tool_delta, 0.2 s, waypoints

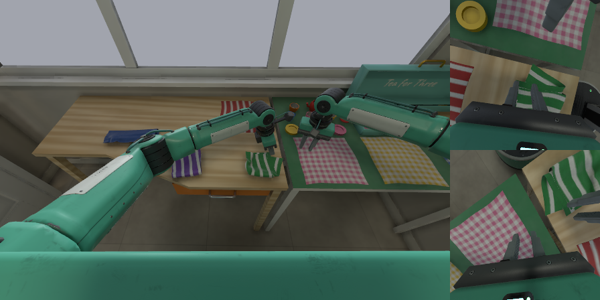R 325 562 453, -2 100 -6, -93 1 38, 25. L 194 601 471, 34 94 1, 5 -1 -100, 27. Base. Head 0 52. Camera 1395, 0 79 61, 100 0 0

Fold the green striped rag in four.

R500498500501498491500 L504500502499500505500 B500500500
